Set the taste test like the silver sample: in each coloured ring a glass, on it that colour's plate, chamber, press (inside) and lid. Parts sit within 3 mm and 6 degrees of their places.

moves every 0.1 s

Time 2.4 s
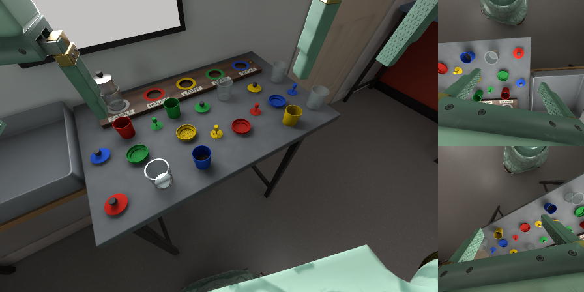C554 R541533305500600500403500476110e607506299 L450544292500600499403500476110e389494252 E486553

hold
R500498499 L500498499
R500493499e501492497 L500493499e502491496
R500487498e501485494 L501487498e503484494
R501482497501500500500e502480492 L501482498501500500500e504479493
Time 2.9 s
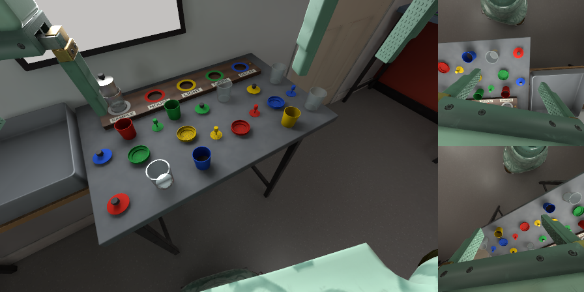C554 R540532306500600500403500476110e607506299 L449543293500600499403500476110e390493252 E486554

R501478498e501477492 L500478498e504477493
R500474499e500473491 L500473499e505474492
R500475500e500474492 L500475499e505475493
R500477500e500476493 L500477499e505476494
R500479500e500477493 L500479500e504477495
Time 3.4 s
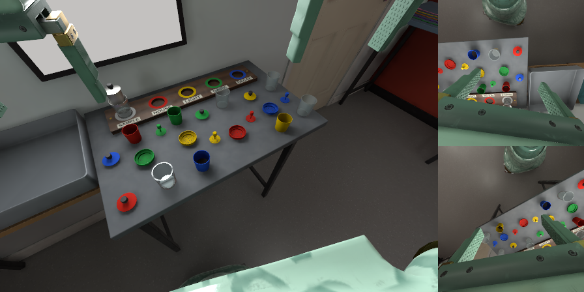C554 R539531311500600500403500476110e605504300 L448542298500600500403500476110e391492253 E486553

R500479499e500478494 L500479500e504478496
R500478499e500477494 L500479500e504478496
R500480500e501478494 L500480499e503479496
R500480500e500478494 L500480499e503479496
R500481500e500480495 L500481500e503480497
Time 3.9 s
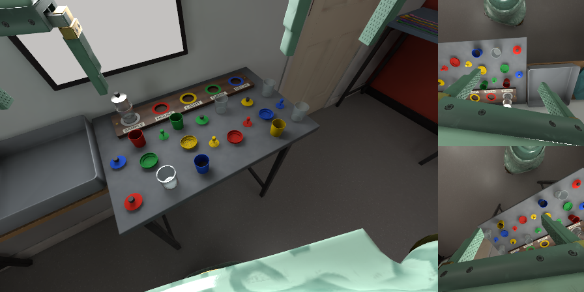C554 R538531315500600500403500476110e604503301 L447542302500600500403500476110e392491255 E486553

R500481500e500479495 L500480500e503480497
R500480500e500479495 L500480500e503480497
R500481500e500480496 L500481500e503480498
R500481500e500479496 L500481500e503480498
R500480500e500478496 L500480500e503479497
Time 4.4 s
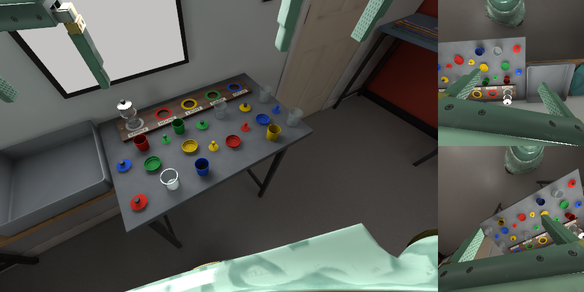C554 R537531319500600500403500476110e603502302 L446542306500600500403500476110e393491256 E486553

R500480499e500478496 L500480500e503479497
R500480500e500478496 L500480500e502479498
R500481500e500479497 L500481500e502480499
R500485500e501481498 L500485500e501481499
R500490501e501486498 L500491500e501487500
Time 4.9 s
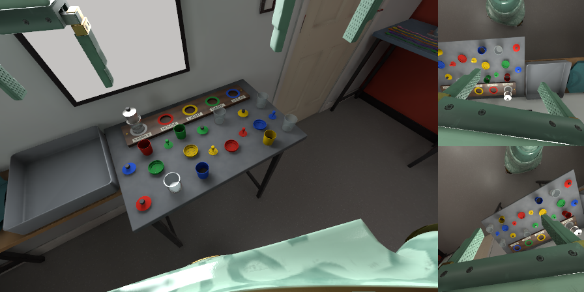C554 R537533322500600500403500476110e602502303 L446544309500600500403500476110e393491258 E486553

Le501494500
L500499500499500500500
hold
hold
hold
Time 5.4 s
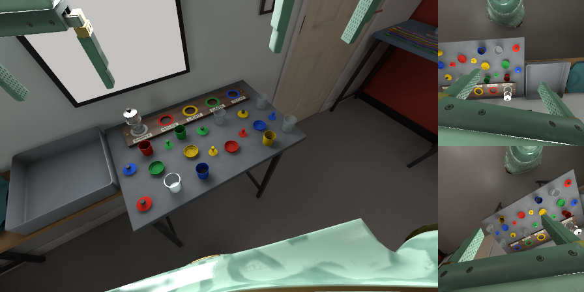C554 R537534322500600500403500476110e603501303 L446545309500600499403500476110e393490259 E486553

hold
B502499504
B506496512
R500500500499500500500 B510493521
B514490530
